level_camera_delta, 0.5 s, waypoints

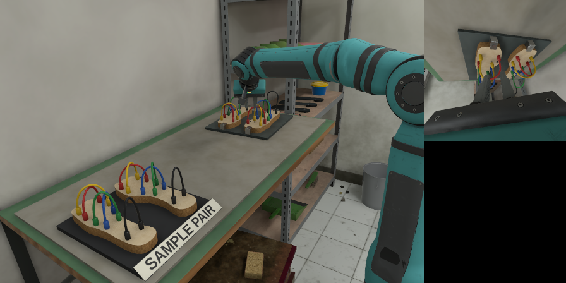R 125 351 1154, 10 79 60, -99 -1 17, 22. Camera 490, -2 39 92, 100 6 0

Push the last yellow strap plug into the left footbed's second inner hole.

R502489521489415501500
